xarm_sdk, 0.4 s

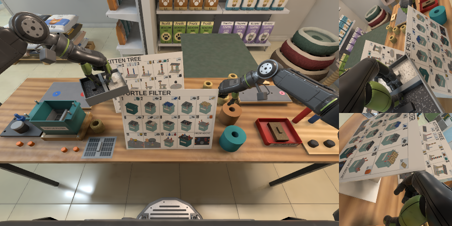R 552 -247 179, 8 -1 -100, 26 97 1, 30, tips 15 16 124, 15 78 125, 6 44 74, -10 40 66, -21 40 59. L 514 244 332, -1 1 -100, -50 87 1, 7, tips 15 -35 124, 23 -57 125, 7 -57 125, -10 -43 56, -22 -42 51. Base. Head 0 52. Camera 99 0 680, 61 0 -79, 0 -100 0
right.set_servo_cartesian([551.8, -247.3, 178.6, 179.4, 4.8, 164.8])
right.set_gripper_position(265)
right.move_thumb(14.7, 15.8, 124.4)
right.move_index(15.1, 77.6, 125.4)
right.move_middle(6.2, 43.8, 74.3)
right.move_ring(-10.1, 40.2, 65.8)
right.move_little(-21.1, 39.5, 59.0)
left.set_servo_cartesian([514.5, 243.9, 331.5, 179.4, -0.3, -150.0])
left.set_gripper_position(59)
left.move_thumb(14.8, -35.2, 124.0)
left.move_index(23.1, -56.9, 125.3)
left.move_middle(6.7, -56.8, 125.4)
left.move_ring(-9.8, -42.7, 55.5)
left.move_little(-22.1, -42.0, 50.9)
base.move(0.0, 0.0, 0.0)
head.move(0.0, 52.1)

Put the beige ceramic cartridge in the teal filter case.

right.set_servo_cartesian([562.4, -192.2, 191.0, 179.8, 5.7, 177.3])
right.set_gripper_position(266)
right.move_thumb(14.8, 15.4, 124.4)
right.move_index(15.1, 77.2, 125.4)
right.move_middle(6.2, 43.9, 74.4)
right.move_ring(-10.2, 40.1, 65.8)
right.move_little(-20.8, 39.6, 59.1)
left.set_servo_cartesian([514.7, 244.6, 331.9, 179.4, -0.3, -150.0])
left.set_gripper_position(0)
left.move_thumb(16.5, -55.1, 116.1)
left.move_index(21.6, -47.9, 122.0)
left.move_middle(5.6, -47.1, 121.1)
left.move_ring(-9.9, -42.9, 55.2)
left.move_little(-21.7, -42.0, 51.0)
base.move(0.0, 0.1, 0.0)
